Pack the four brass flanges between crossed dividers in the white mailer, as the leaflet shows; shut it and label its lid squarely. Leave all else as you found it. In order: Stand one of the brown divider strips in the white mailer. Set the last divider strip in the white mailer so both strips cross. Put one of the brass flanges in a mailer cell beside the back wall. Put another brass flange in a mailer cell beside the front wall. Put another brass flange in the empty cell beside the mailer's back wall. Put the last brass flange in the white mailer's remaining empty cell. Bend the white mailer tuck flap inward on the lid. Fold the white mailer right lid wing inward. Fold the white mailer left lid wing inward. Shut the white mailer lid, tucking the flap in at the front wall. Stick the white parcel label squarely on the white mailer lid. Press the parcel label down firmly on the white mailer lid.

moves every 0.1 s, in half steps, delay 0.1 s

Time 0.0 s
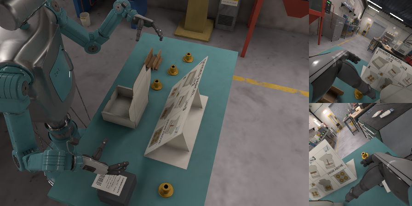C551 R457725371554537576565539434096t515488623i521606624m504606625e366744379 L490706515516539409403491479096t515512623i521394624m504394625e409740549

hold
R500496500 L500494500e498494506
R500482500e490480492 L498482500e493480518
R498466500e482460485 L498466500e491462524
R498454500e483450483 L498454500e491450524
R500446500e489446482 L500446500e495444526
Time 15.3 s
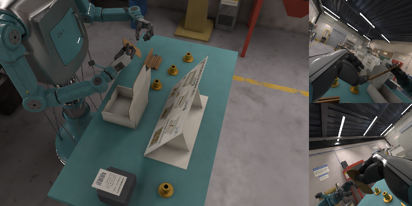C551 R463705496516505599587453488000t515539625i521552626m504554625e367722432 L480719531475527407409528532024t515473624i521434625m504434625e401717594

R489504472466490487500 L515532521538496499500
R489504472466490487500 L515534519536496499500
R489504474466492487500 L513534518536496499500
R489504474466492487500 L515532521536496499500
R489504474464490487500 L515532521536494501500
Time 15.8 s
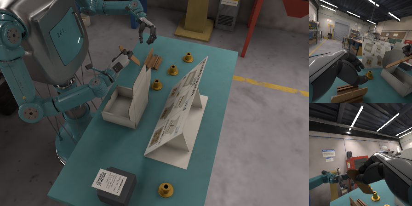C551 R460707489510533594581442511000t515539625i521552626m504554625e370715415 L484729537479557420408517536024t515473624i521434625m504434625e405712603

R489504474466490487500 L515534519538494501500
R489506474466490487500 L515534519538496499500
R487504476466490487500 L515534519536496499500
R487504476464492487500 L515534519536496499500
R487504476466492487500 L515530517534496499500
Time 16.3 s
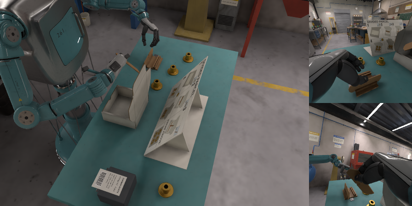C551 R457709481508560580572441537000t515539625i521552626m504554625e373707403 L489739543482580443407504536024t515473624i521434625m504434625e410708608

R489506476466490489500 L510518512522496499500
R489506476466490489500
R487506476464490487500 L498502500502500500500
R487506476464492487500
R487506476466492487500 L500500500
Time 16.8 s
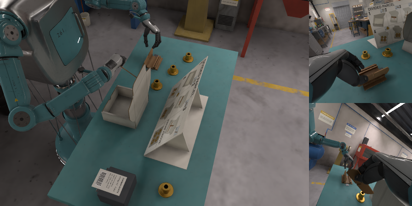C551 R454712474511581558561448560000t515539625i521552626m504554625e375700395 L490742545483587453406500534024t515473624i521434625m504434625e412708608

R487506478466490487500
R487506478466490487500
R487508478466492487500
R487508478466492487500
R487508478464490489500
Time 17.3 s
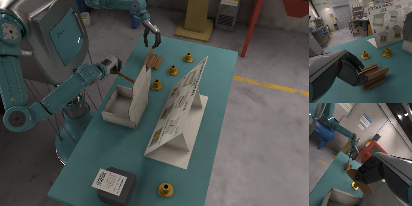C551 R451714467518592534551462577000t515539625i521552626m504554625e375695391 L490742545483587453406500535024t515473624i521434625m504434625e412708608

R485508477464490489500
R487508478466492487500
R485510477466492487500
R485510475466490487500
R487510478464490489500
